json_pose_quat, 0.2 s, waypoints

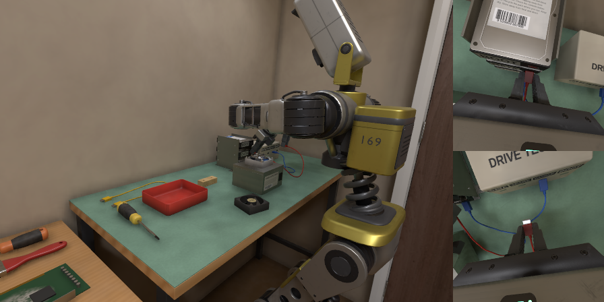R 414 -324 936, 16 2 -99, 7 -100 -1, 17. L 474 -158 911, 55 4 -83, 7 -100 -1, 17. Base. Camera -234 774 1184, 67 -70 -23, -71 -70 5
{"right": {"position": [0.414, -0.324, 0.936], "rotation": [0.006, -0.996, -0.033, -0.080], "gripper": 0.017}, "left": {"position": [0.474, -0.158, 0.911], "rotation": [0.012, -0.957, -0.031, -0.288], "gripper": 0.017}, "base": [0.000, 0.000, 0.000]}

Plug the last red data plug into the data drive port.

{"right": {"position": [0.414, -0.324, 0.935], "gripper": 0.000}, "left": {"position": [0.472, -0.158, 0.911], "rotation": [0.013, -0.957, -0.030, -0.288], "gripper": 0.000}}
